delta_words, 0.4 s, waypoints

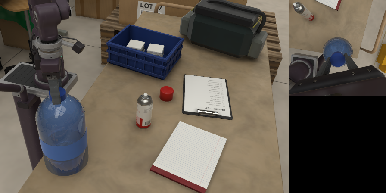R -231 590 732, 0 100 0, 14 0 -99, 50. Camera 905, 4 62 78, 100 -6 0

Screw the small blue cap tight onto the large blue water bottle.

R right 1 down 7 cw 27 close 9
